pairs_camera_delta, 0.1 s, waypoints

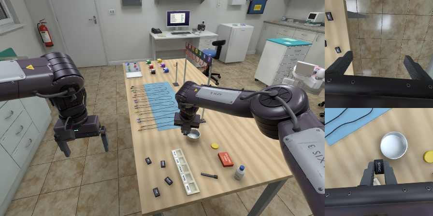R 115 112 802, 6 60 80, 98 11 -15, 19. L -244 136 529, 0 82 57, -98 10 -15, 110. Camera 638, 0 -82 -57

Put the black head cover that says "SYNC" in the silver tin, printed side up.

R: position x=+46 y=-7 z=+30 rotation rx=+0.3 ry=-7.9 rz=-5.4 grip=-19 | L: position x=+0 y=+0 z=+0 rotation rx=+0.1 ry=+0.0 rz=+0.0
